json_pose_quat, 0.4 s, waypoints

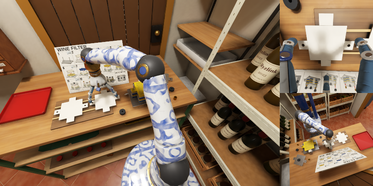R 535 223 66, -4 -1 -100, 47 88 -2, 142, tips 0 -88 143, 76 43 143, -76 44 143. Base. Camera 16 130 593, 65 -18 -74, -27 -96 0
{"arm": {"position": [0.535, 0.223, 0.066], "rotation": [0.018, -0.244, -0.970, 0.008], "gripper": 0.142, "thumb": [0.000, -0.088, 0.143], "index": [0.076, 0.043, 0.143], "middle": [-0.076, 0.044, 0.143]}, "base": [0.000, 0.000, 0.000]}

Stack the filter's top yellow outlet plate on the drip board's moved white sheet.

{"arm": {"position": [0.533, 0.193, 0.149], "rotation": [0.009, -0.241, -0.971, 0.003], "thumb": [0.000, -0.090, 0.142], "index": [0.079, 0.045, 0.141], "middle": [-0.078, 0.045, 0.142]}}
